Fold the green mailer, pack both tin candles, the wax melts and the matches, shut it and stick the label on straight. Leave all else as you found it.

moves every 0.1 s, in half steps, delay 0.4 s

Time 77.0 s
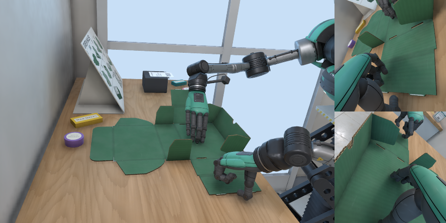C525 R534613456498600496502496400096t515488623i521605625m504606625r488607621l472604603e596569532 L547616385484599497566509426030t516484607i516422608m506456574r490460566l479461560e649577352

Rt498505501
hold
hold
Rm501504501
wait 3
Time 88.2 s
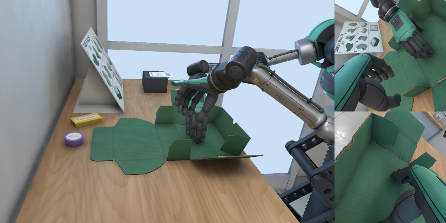C525 R534613457498600497502497400096t515489622i521605625m504607625r488607621l472604603e596569532 L520582415468595498526507404036t515478624i521428625m504426625r488425622l472419609e611571370

L495548497t500495499i500503499m500502500
Rm501503501 L495546497t500503501i500497501m500500501
L494548499
L494548499
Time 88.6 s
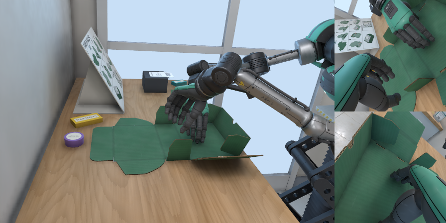C525 R534613457498600497502497400096t515489622i521605625m504607625r488607621l472604603e596569532 L515587414466594492523500403032t515477624i521430625m504429625r488429622l472426609e608570374

L495546497i500499500
L495530497
hold
hold
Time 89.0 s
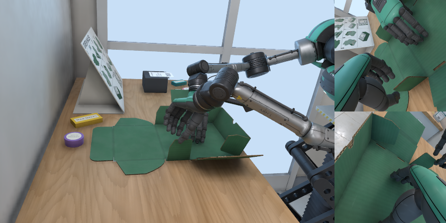C525 R534613457498600497503497400096t515489622i521605625m504607625r488607621l472604603e596569532 L514597414465593492523500403029t515475624i521431626m504430625r488430622l472428609e610574374

hold
hold
hold
Lt500499500i500501500m500501500r500501500
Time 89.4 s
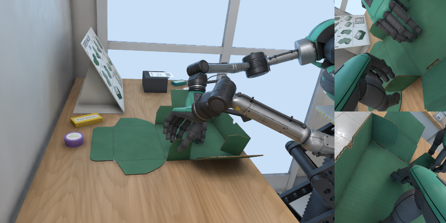C525 R534613457498600497502497400096t515488622i521605625m504607625r488607621l472604603e596569532 L514603414465593492523500403031t515476624i521430626m504430626r488430622l472428609e611576374

Lt500495500i500506500m500506500r500505500l500505500
Lr500505500
Lt500495500i500506500m500506500r500506500l500505500
Lt500496500i500506500m500506500r500506500l500506500
Lt500496500i500506500m500506500r500506500l500506500
Lt500496500i500506500m500506500r500506500l500506500
Lt500496500i500506500m500506500r500506500l500506500
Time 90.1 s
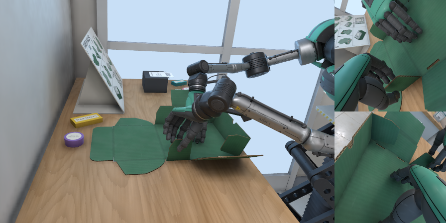C525 R534613457498600497502497400096t515488622i521605625m504607625r488607621l472604603e596569532 L514603414465593492523500403021t515472624i521435626m504435626r488434622l472432609e611576374

Lt500496500i500506500m500506500r500506500l500506500
Lt500496500i500507500m500506500r500506500l501506500
Lt500495500m500505499r500505500l501505500
Lt500495500
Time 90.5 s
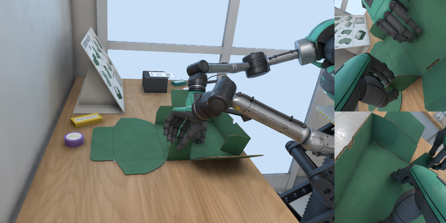C525 R534613457498600497502497400096t515488622i521605625m504607625r488607621l472604603e596569532 L514603414465593492523500403010t515467624i521442626m504442626r488442622l472439609e611576374

Lt500495498i499504498r500505499l500506500
Rm502503502 Lt501487495i499508497m500504498
Lt502481492i499511495m501506497r500503500
Lt502481492i499511495
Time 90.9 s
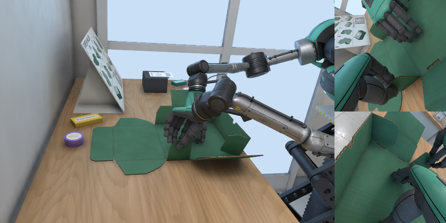C525 R534613457498600497502497400096t515488622i521605625m504607625r488607621l472604603e596569532 L514603414465593492523500403001t515464625i521448626m504448626r488448622l473446610e611576374

L499500498t502481493i499512495m501507497
Rm501503501 L504496499
L512492501
L519490505
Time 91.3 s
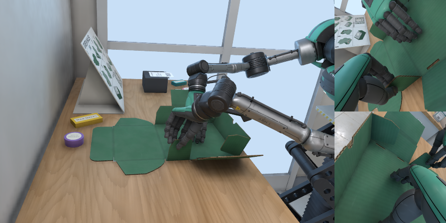C525 R534613457498600496502497400096t515488622i521605625m504606625r488607621l472604603e596569532 L514603414465593492523500403000t515462624i521449626m504448626r488453622l472451610e611576374

L528490504
L534492506
L539494509
Rm499503501 L543498510
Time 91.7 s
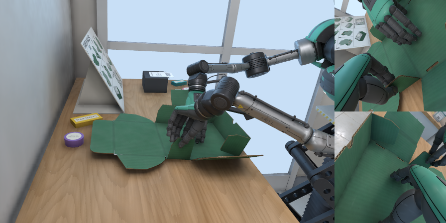C525 R534613457498600497502497400096t515488622i521605625m504606625r488607621l472604603e596569532 L516601415465593492523500403000t515462624i522449626m504448626r488453622l472451610e612576373

L545504510
L542512512t504480492
Rm497502502 L540522511r501502499
L537530509i498510496m500504497r501505498
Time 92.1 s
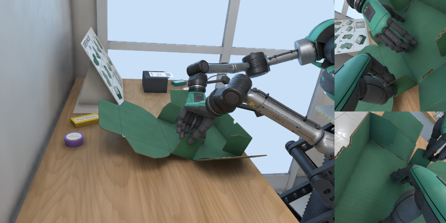C525 R534613456498600497503497400096t515489622i521605625m507607625r488607621l472604603e596569532 L523599416464593492523500403000t514462624i522449626m504449626r488453622l472451610e616577369

Rm497502502 L532532505
Rm497502502 L525534506
Rm497501501 L518532502t507480492m500504499r502506497
Rm497501501 L510528500
